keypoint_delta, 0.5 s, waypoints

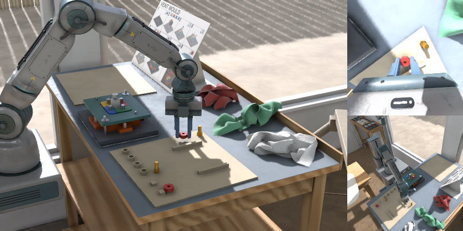R 29 793 1541, 0 100 0, 100 0 -6, 26. Base. Camera 1674, 0 43 90, 100 0 0

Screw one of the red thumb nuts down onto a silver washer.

R414434503512501491491501511 B500500500
